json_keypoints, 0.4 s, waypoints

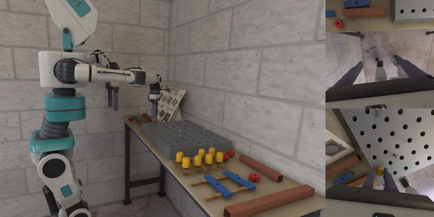R 569 -36 92, 0 0 -100, -64 -77 0, 29. L 329 100 159, 0 0 -100, 0 -100 0, 128. Base. Camera -25 -1230 424, 47 86 -19, 88 -47 3
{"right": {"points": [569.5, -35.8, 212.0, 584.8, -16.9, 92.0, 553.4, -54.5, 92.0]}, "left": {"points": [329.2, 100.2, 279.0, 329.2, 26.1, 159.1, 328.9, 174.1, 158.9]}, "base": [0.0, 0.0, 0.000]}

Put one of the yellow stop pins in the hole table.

{"right": {"points": [569.2, -36.1, 202.5, 581.5, -20.7, 82.5, 556.5, -50.7, 82.4]}, "left": {"points": [329.0, 100.2, 279.1, 329.1, 26.1, 159.2, 328.8, 174.1, 159.0]}}
